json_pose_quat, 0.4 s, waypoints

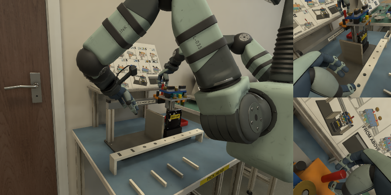R 609 -66 270, 2 -4 -100, 100 0 2, 24, tips 12 21 104, 20 58 106, 5 58 105, -9 34 55. L 376 266 235, -29 -49 -82, -86 50 1, 24, tips 12 -21 104, 19 -58 105, 5 -58 105, -8 -34 55. Base. Camera -97 568 401, 79 -58 -21, -58 -81 5
{"right": {"position": [0.609, -0.066, 0.270], "rotation": [0.021, 0.705, 0.708, -0.010], "gripper": 0.024, "thumb": [0.012, 0.021, 0.104], "index": [0.020, 0.058, 0.106], "middle": [0.005, 0.058, 0.105], "ring": [-0.009, 0.034, 0.055]}, "left": {"position": [0.376, 0.266, 0.235], "rotation": [0.263, 0.477, -0.826, 0.147], "gripper": 0.024, "thumb": [0.012, -0.021, 0.104], "index": [0.019, -0.058, 0.105], "middle": [0.005, -0.058, 0.105], "ring": [-0.008, -0.034, 0.055]}, "base": [0.000, 0.000, 0.000]}

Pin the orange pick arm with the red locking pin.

{"right": {"position": [0.588, -0.070, 0.313], "gripper": 0.025, "ring": [-0.009, 0.034, 0.056]}, "left": {"position": [0.375, 0.266, 0.235], "thumb": [0.013, -0.021, 0.104], "index": [0.019, -0.057, 0.105], "middle": [0.006, -0.058, 0.105]}}
